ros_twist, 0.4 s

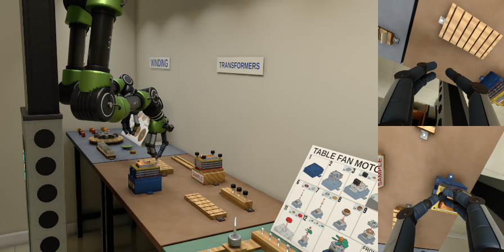R 306 -31 973, -5 -2 -100, -92 -40 5, 7, tips 0 -12 145, 12 12 146, -12 12 146. L 305 320 1001, -5 -1 -100, 35 -94 -1, 17, tips 0 17 146, 12 -16 147, -12 -16 147. Base. Camera -216 -1375 1340, 44 88 -17, 90 -44 2

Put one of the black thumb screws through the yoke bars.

right_twist: {linear: {x: 0.000, y: -0.002, z: -0.014}, angular: {x: 0.00, y: 0.00, z: 0.00}}
right_gripper: {position: 0.000}
right_thumb: {thumb_x: 0.000, thumb_y: 0.000, thumb_z: 0.000}
right_index: {index_x: 0.000, index_y: 0.000, index_z: 0.000}
right_middle: {middle_x: 0.000, middle_y: 0.000, middle_z: 0.000}
left_twist: {linear: {x: 0.000, y: 0.000, z: 0.000}, angular: {x: 0.00, y: 0.00, z: 0.00}}
left_gripper: {position: 0.017}
left_thumb: {thumb_x: 0.000, thumb_y: 0.000, thumb_z: 0.000}
left_index: {index_x: 0.000, index_y: 0.000, index_z: 0.000}
left_middle: {middle_x: 0.000, middle_y: 0.000, middle_z: 0.000}
cmd_vel: {linear: {x: 0.000, y: 0.000}, angular: {z: 0.000}}
